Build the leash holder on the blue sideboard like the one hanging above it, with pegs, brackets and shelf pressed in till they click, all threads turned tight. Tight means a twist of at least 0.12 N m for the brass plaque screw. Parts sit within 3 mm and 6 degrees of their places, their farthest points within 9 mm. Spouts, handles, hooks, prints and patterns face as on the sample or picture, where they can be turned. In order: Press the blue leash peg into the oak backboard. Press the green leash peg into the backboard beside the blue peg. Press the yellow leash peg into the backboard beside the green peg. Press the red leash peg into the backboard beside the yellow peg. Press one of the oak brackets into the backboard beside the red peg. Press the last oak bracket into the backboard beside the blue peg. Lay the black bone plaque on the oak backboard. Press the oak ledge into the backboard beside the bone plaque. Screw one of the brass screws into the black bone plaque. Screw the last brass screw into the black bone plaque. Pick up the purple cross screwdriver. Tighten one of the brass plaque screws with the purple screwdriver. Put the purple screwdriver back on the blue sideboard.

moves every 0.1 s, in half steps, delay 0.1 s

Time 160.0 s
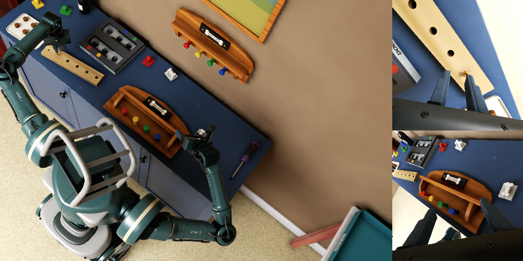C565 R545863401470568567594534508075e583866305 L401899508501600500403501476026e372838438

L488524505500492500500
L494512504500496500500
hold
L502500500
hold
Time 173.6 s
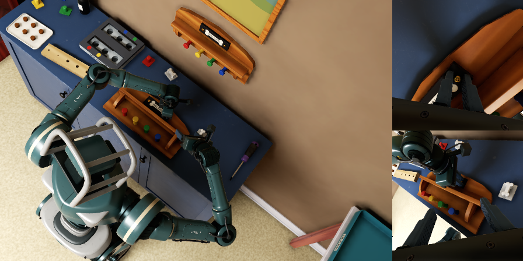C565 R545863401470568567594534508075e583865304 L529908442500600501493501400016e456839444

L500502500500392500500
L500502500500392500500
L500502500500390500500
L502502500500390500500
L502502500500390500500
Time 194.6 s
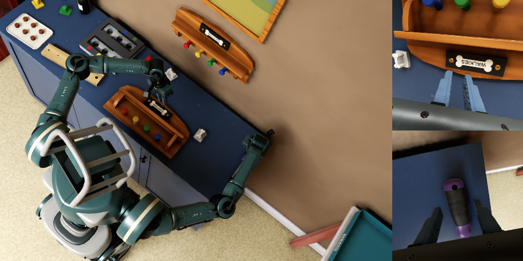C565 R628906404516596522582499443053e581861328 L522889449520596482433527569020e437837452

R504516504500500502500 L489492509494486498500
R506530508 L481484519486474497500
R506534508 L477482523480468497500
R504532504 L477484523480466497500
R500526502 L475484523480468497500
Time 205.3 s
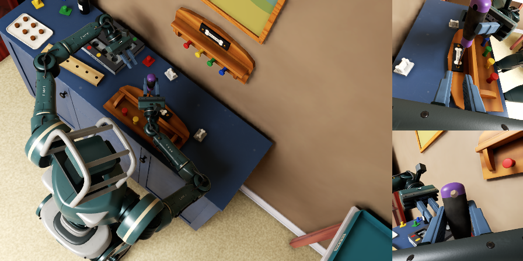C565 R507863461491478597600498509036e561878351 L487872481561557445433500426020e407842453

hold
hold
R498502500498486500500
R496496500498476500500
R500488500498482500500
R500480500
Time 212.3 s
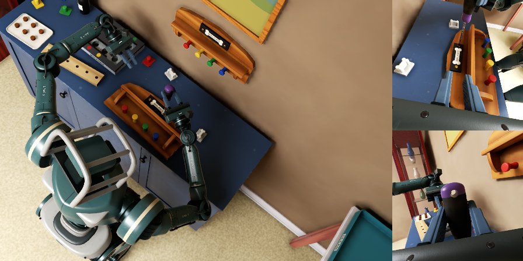C565 R523859448452480585587498549036e563891331 L487872481561557445433500426020e407842453

R439500547500472500500
R448500541500476500500
R460500532500482500500
R471500520500488500500
R485500511500492500500
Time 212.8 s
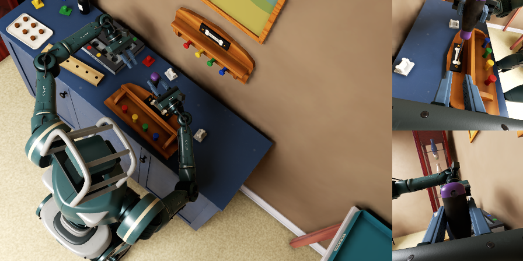C565 R508859460433480571573498568036e551891349 L487872481561557445433500426020e407842453

R496500504
hold
hold
R500508498500502500500
R502516496500502502500
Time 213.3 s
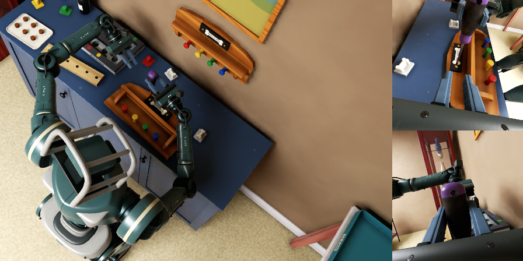C565 R506859462430480569570498571036e549890351 L487872481561557445433500426020e407842453

R502516496500502502500
R500514498
R500512500
R500514500
R500512500
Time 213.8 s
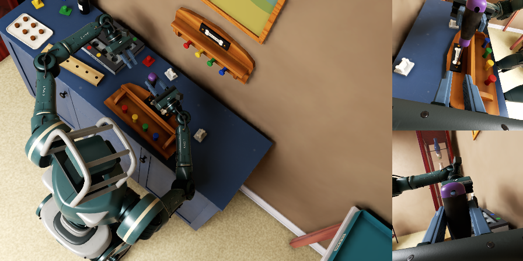C565 R506862461431478570572498570036e547892350 L487872481561557445433500426020e407842453

hold
hold
R502514504498514500500
R504514504498528500500
R504512504498534498500
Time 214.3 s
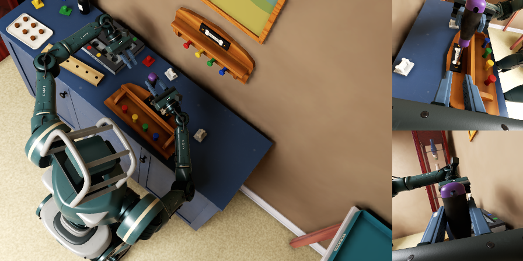C565 R506863461437478574576498565036e548893349 L487872481561557445433500426020e407842453

R504510504498534498500
R504508502498532500500
R500504502500528500500
R500502502500528500500e577408516
R504504500500534502500
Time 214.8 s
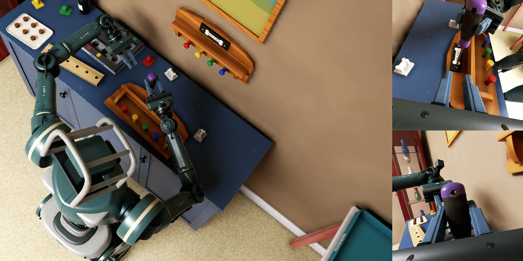C565 R506863462460478589591497541036e557889345 L487872481561557445433500426020e407842453

R508504502498538502500
R508504502498536502500
R506504502500536502500
R506504502502536502500
R504506502502528500500
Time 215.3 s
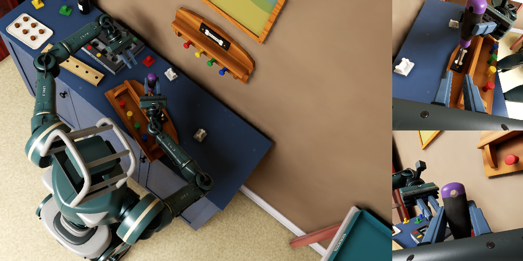C565 R508863462490480597599498510036e563875351 L487872481561557445433500426020e407843453

hold
hold
hold
hold
Re486520497
Re473548486
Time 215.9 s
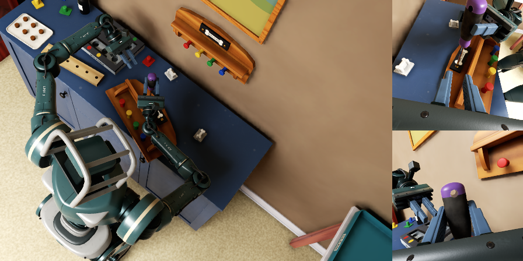C565 R508863462497480598600497502036e560876353 L487872481561557445433500426020e407843453

Re461566480
Re453570477
R504508500e449566477
Re445562479
R504508502500504502500e441558481
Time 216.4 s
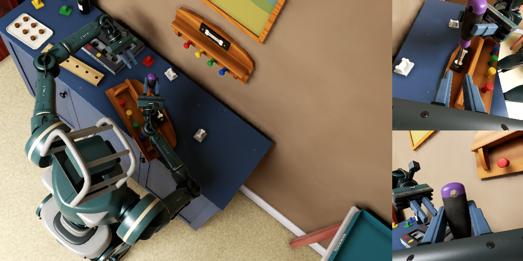C565 R508863462497479598600497502036e552890348 L487872481561557445433500426020e407842453

R504510502e439550483
Re437546483
R504508502500500502500e455532485
R502502502500486502500e504504492
R500494502500478500500
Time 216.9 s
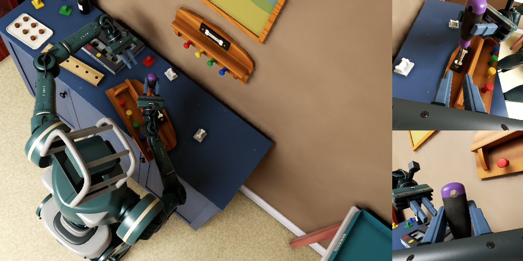C565 R508863462497479598600498503036e539901345 L487872481561557445433500426020e407842453

R500486500
R502478498500496500500
R508480496498500502500
R525488491492500502500
R543498482484500503500
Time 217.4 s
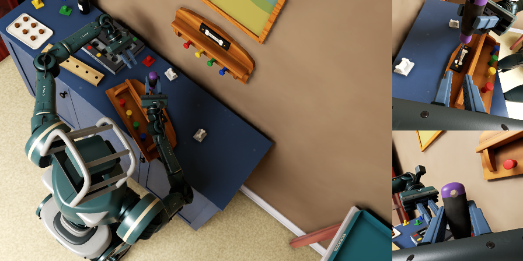C565 R509860462487480597599499513036e547896345 L487872481561557445433500426020e407842453

R564506473478500507500
R580514466471500508500
R592520461467502508500
R596524459466502508500
R596528461465504510500
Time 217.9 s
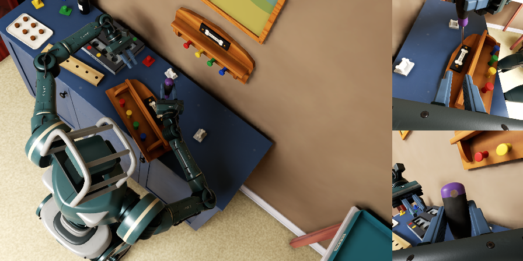C565 R527862454489503599599508511036e570880336 L487872481561557445433500426020e407842453

R596528459465506510500e553418445
R596532459464506508500e543420444
R594532459464506508500
R596534457466508508500
R594536457466510508500
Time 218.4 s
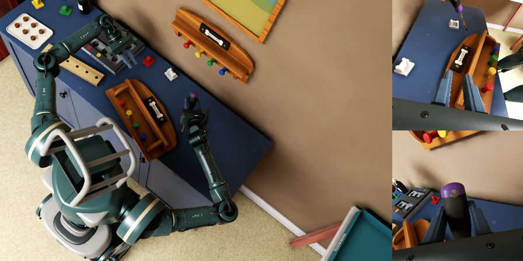C565 R554871442493535593598518501036e584857321 L487872481561557445433500426020e407842453

R595536455466512508500
R595536455466512508500
R595540455466512506500
R595542455464514506500
R593542455466514506500
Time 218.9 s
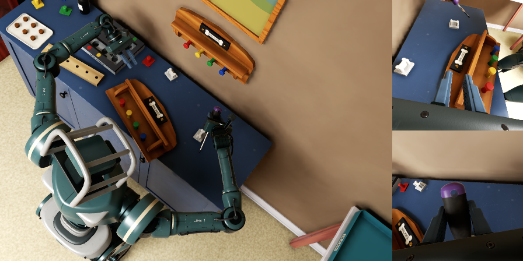C565 R581881430499562578596523483036e587846312 L487872481561557445433500426020e407842453

R591542455468514504500
R593544455466516502500
R590546457466518500500
R587548457468518500500
R578550460470516500500
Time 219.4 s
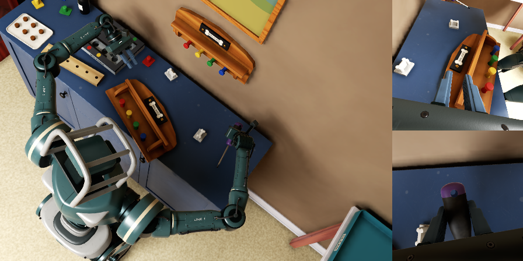C565 R607893417506584554591517463036e586845315 L487872481561557445433500426020e407842453

R570550464472514498500
R558546469476514497500
R547544475480512497500
R535544480484510499500
R525542485486510499500
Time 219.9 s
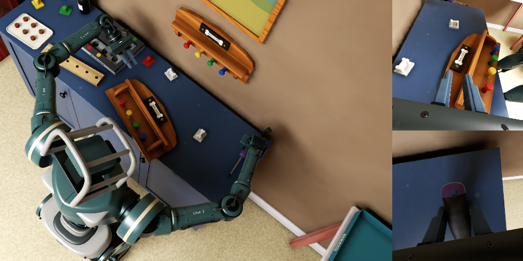C565 R625906408512594531585506448036e585847325 L487872481561557445433500426020e407842453

R515534491488508497500
R506526494492504498500
R502518498
R500512500
hold
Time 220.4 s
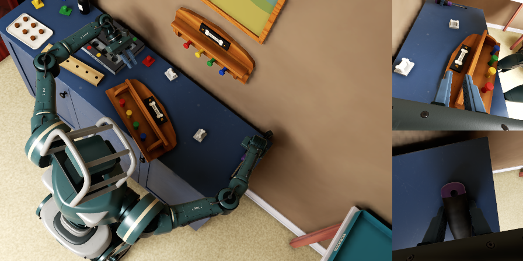C565 R629914406515596522582500443036e583850330 L487872481561557445433500426020e407842453

hold
R500512500498500502518 L505506474500498500500
L507512444500496500500
L508516420500494500500
L509518406500494502500
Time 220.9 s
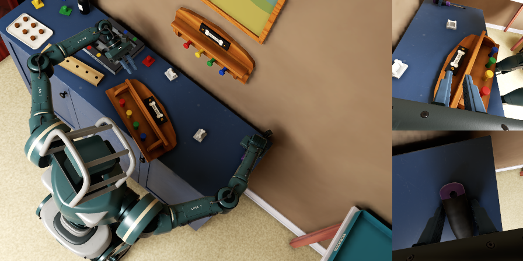C565 R627914407514597522582501443049e582850331 L488874473562557447434501424020e401843452

L510520398500494502500
L510520398500492500500e445498479
L510522398500492500500e455492482
R513510491 L510522398500492500500
R511492491 L510524398500494500500
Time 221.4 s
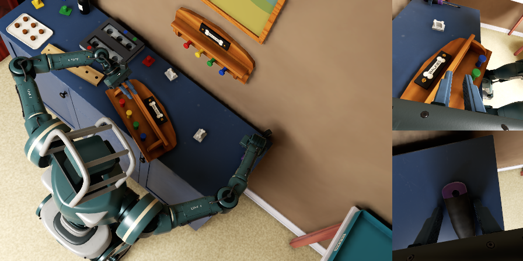C565 R627914407514597522582501443053e582850331 L490879445565558452440501420020e385843447

R509472490 L510524398500494500500
R500452498 L508526398498492500500
R498446496e505470484 L505528400498492500500
R496444494e507470486 L507532400500494500500
R492444492e505472478 L507534402500494500500
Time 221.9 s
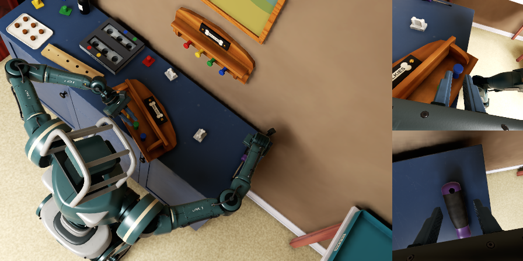C565 R628904405514597521582500443054e584846328 L493887417569558457446501416020e381844444

R489452483e508476470 L507532414500494500500
R485460479 L506532424500494500500
R478464469500500500540 L508534430498494500500
R468464454500500500540 L508538436498494500500
R457466438500500500540 L509540444500494500500
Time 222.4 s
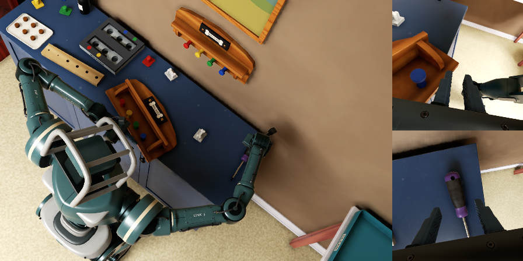C565 R624892398515597522582500443062e586840320 L495897395571558460451501413020e389847448

R450472429500500500540 L512540457500494500500
R450478429500500500535 L512540469
R457484440 L511540483500496498500
R467490452 L510536493
R476492467 L508530498500498500500
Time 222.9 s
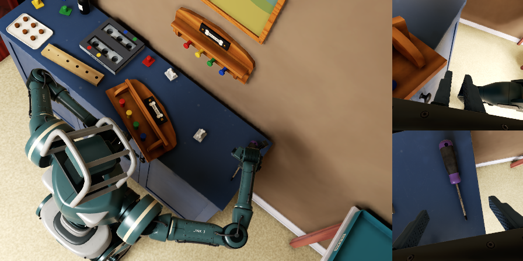C565 R611886381515596522582500443107e586838298 L498908385573557463454501411020e396863447

R487496481 L504518500
R494498494
hold
hold
L500500500
L506502504502498500500
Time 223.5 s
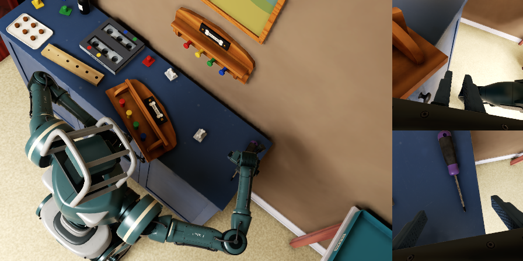C565 R608885377515597522582500443110e586838292 L499911385573557463455500411020e397867446

L516508509
L525510513502496500500
L531508514502494500500
L533504512500492500500e526512501
L535502512500488500500e528516500
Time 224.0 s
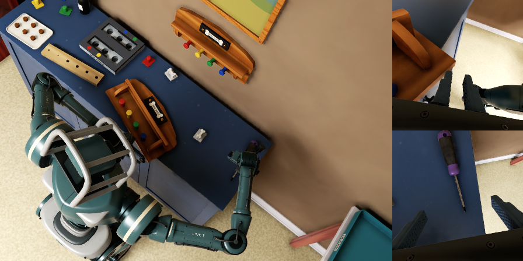C565 R608885377515597522582500443110e586838292 L504913388574558466458502409020e401869446

L539502514500484500500
L539502512500484500500
L539500512500484500500
L539500512500484500500
L533502512500486500500
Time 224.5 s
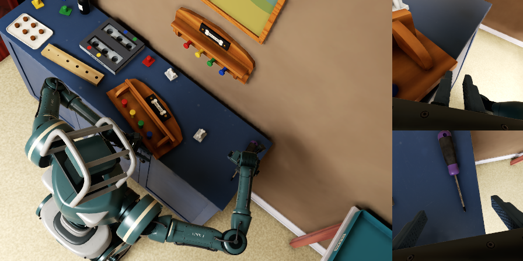C565 R608885377515597522582500443110e586838292 L514913391578558477470502405020e408876444

L529502512500488500500
L522500509500492500500
L510500505500496500500
hold
hold
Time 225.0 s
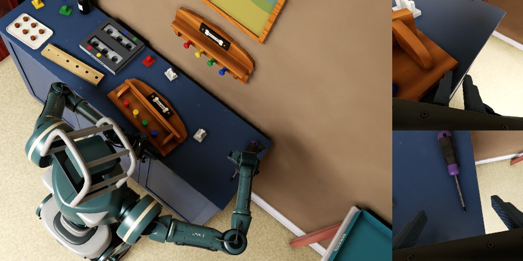C565 R608885377515597522582500443110e586838292 L521913393580558484479502402020e414880443

L490492493
L483482485
L479470479e496494504
L477460479e500488508
Re500492500 L479448481e505484510
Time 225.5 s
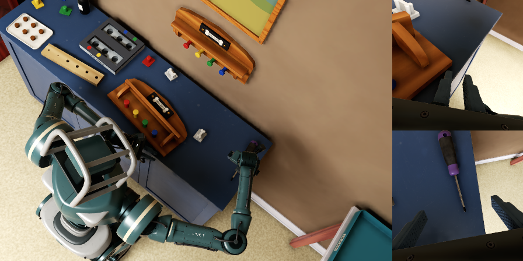C565 R608885377515597522582500443110e586838292 L518909391580558484480502402020e413880443

L483440483e511480513
L489436489e517474515
L496434496500500500540e521468517
L506434504500500500540
L513434511502502500540
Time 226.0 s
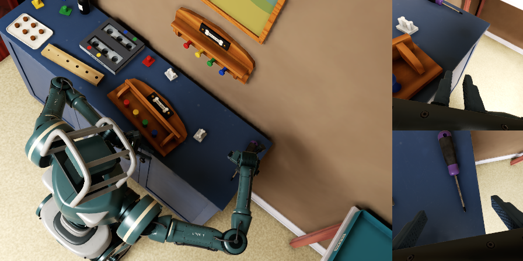C565 R608885377515597522582500443110e586837292 L514893387580558484480501402020e416874446

L521436519502502500540
L527438524500500500540
L523448521500500500540
L517460517500500500540e511466511
L511472511500500500540e510472507
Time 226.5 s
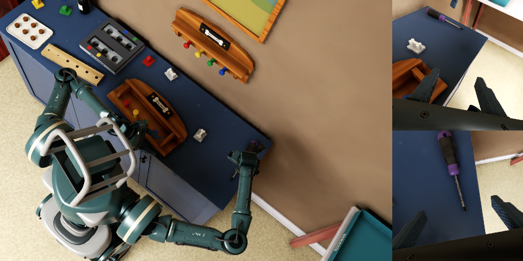C565 R608885377515597522582500443110e586837292 L519875392580558484479502402066e423862451

L508482506500500500535
L504490502
hold
hold
hold
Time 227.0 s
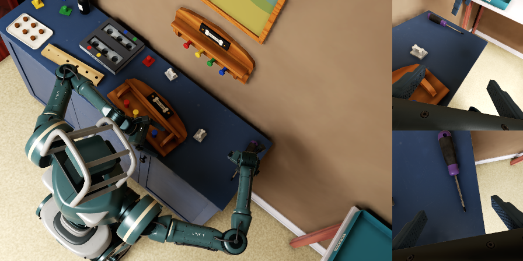C565 R608885377515597522582500443110e586837292 L521871393580558484479502402110e424858452

hold
hold
hold
hold
hold
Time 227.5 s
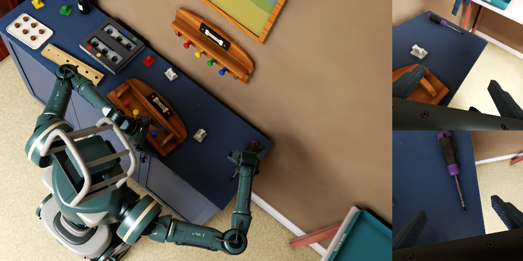C565 R608885377515597522582500443110e586837292 L521871394580558484479502402110e424858452

hold
hold
hold
hold
hold
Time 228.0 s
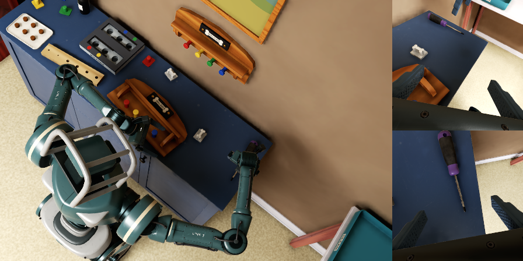C565 R608885377515597522582500443110e586837292 L521871394580558484479502402110e424858452

done
